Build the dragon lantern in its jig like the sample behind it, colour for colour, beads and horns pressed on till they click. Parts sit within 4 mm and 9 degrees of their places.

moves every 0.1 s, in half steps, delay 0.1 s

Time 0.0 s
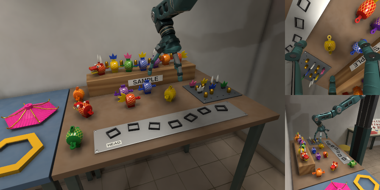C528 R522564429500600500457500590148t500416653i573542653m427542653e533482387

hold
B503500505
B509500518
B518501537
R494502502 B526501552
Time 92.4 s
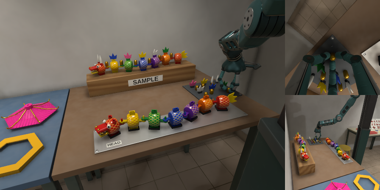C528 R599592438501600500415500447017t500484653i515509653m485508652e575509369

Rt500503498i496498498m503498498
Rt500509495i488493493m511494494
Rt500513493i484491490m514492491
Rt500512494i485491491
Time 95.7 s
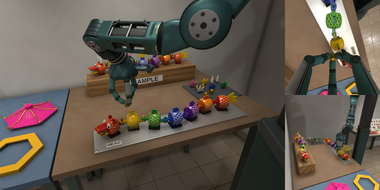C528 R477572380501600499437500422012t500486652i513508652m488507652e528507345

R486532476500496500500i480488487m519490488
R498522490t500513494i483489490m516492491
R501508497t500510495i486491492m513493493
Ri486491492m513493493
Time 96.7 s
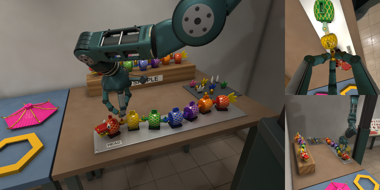C528 R473578375501600500439501420012t500486652i513508652m488507652e523505342

R500520500i475484482m524487483
R502520499i475484482m524487483
R497518499497500503500i475484482m524487483
R497516499495500509500
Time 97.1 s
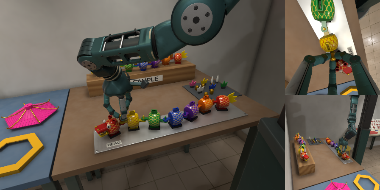C528 R473582375500600499439499420011t500487652i513508652m488507652e523504343

R497516497493500509500
R495522493493500509500t500522486i472483479m527486480
R492526492494500507500t500525484i470481476m529484477
R490530491t500528482i466481472m532482473
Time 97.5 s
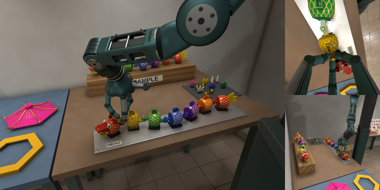C528 R473583376494600496439493421011t500487651i513507651m489507651e524505344

Rt500527483i467481473
Rm531482474
R492516492500500496500
R495506493505500491500
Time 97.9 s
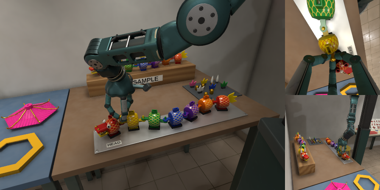C528 R473584375493600495439492421010t500487651i513507651m489506650e524505344

R498496496504498490500
R499490498505498491500
R502490499
Rt500522487i472484479m526485480
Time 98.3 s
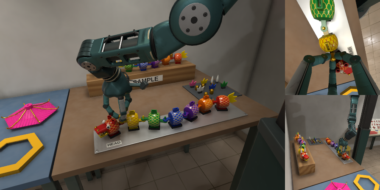C528 R472582375500600499440500420011t500487651i513507651m489507651e522504343

Rt500519489i475486483m523487484
hold
R501500502
R500500500
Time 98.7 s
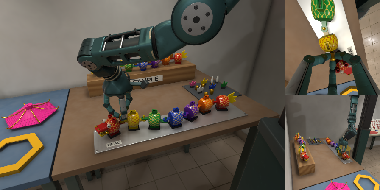C528 R473582375500600499440500420011t500487651i513508651m488507651e522504343

hold
hold
hold
hold
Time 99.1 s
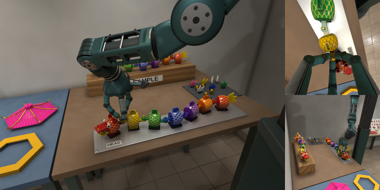C528 R473582375500600499439500420011t500487651i513508651m488507651e523504343

hold
R498504501t500510495i486492493m513493493
R500508500t500501500i499500500m501500500
Rt500499500i501500500m499500500
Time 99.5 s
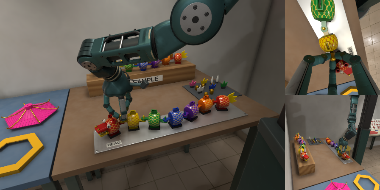C528 R473582375500600499439500420012t500486652i514508652m488507651e522504343

Rt500499499i501501499m499501499
Rt500498499i501501499m499501499
R500502500
hold
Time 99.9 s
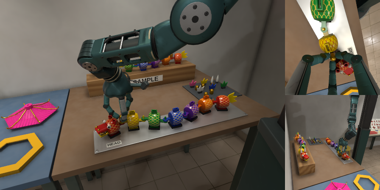C528 R473583375500600499439500420017t500484651i516509652m486508651e522504343

hold
R500478500t500499500i501501500m498501500
R503458503
R516448513499502498500t500498501m498501501
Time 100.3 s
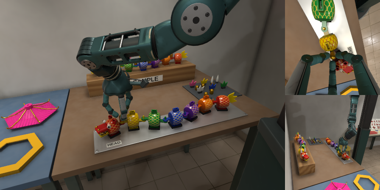C528 R473580375500600499439500420019t500483651i516509652m485509651e523504343

R536448524t500498501i501501501m498501501
R566462544497504499500t500498501m498501501
R594480560497504499500t500498501m498501501
R610496567497504499500t500498500i501500500
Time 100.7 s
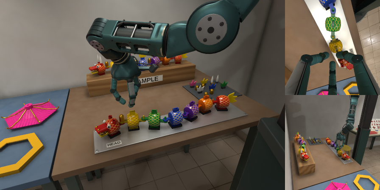C528 R483571382501600498438499422023t500481652i518510652m483510652e531509343

R614506567499502498500
R614512567499502498500
R614514565
R613516564502502499500
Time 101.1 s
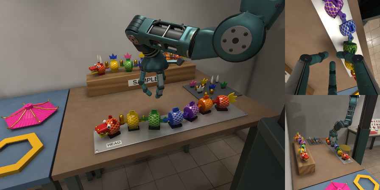C528 R508572397501600496436498423025t500479652i518510652m482510652e546515345

R615518563504504498500
R616518565
R616518565502502499500
R615518563502502499500
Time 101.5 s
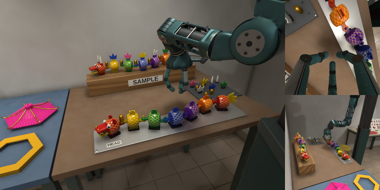C528 R533576411501600497435499424025t500479652i518510652m482510652e557517344

R614520561504502500500
R614520561504502500500
R606518558504502500500
R584514545
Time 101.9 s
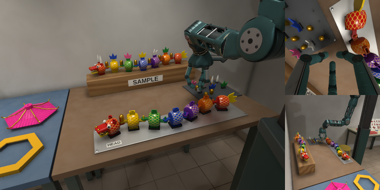C528 R557580424500600499434499425025t500479652i518510652m482510652e563517347

R556510531
R528506516502502499500
hold
hold
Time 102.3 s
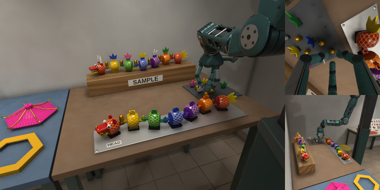C528 R568582429500600499433499426025t500479652i518510652m482510652e565516351

hold
hold
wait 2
R497516499
R497532497500498500500
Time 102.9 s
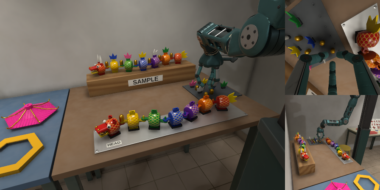C528 R568582429500600500433500426025t500479652i518510652m482510652e565516351

R497538499
R498538501
R500530500
R500522500
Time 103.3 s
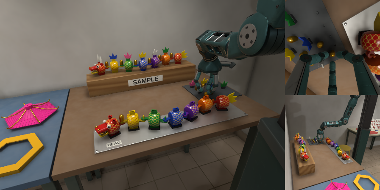C528 R567589429500600500433500425025t500479652i518510652m482510652e565515353

R500512500
hold
hold
Rt500502500i498499500m502499500
Rt500504500i496498500m504498500
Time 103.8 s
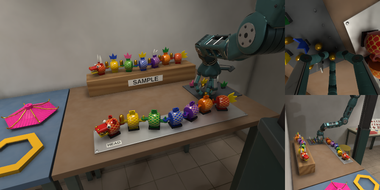C528 R567592429500600500433500425025t500479652i518510652m482510652e565515353

Rt500504500
Rt500504500i496498500m504497500
Rt500504500i496498500m504497500
Rt500504500i496498500m504497500
